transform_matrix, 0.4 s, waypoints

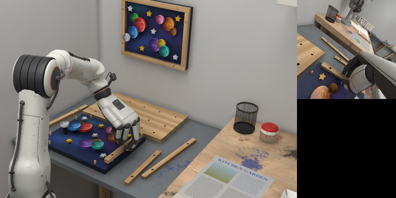R 546 45 58, 0 0 -100, 1 -100 0, 13, tips 22 50 176, 33 84 178, 9 84 177, -14 61 80, -31 59 72. Base. Camera -470 -688 886, 75 47 -46, 55 -84 3
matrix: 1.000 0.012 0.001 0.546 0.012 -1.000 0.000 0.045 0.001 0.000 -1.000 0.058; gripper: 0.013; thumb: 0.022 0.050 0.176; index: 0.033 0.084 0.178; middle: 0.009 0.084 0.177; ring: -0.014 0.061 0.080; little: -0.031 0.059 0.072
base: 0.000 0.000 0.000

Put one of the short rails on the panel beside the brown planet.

matrix: 1.000 0.012 0.002 0.546 0.012 -1.000 0.000 0.045 0.002 0.000 -1.000 0.050; gripper: 0.000; thumb: 0.023 0.063 0.172; index: 0.032 0.077 0.175; middle: 0.009 0.078 0.174; ring: -0.015 0.061 0.080; little: -0.030 0.059 0.072
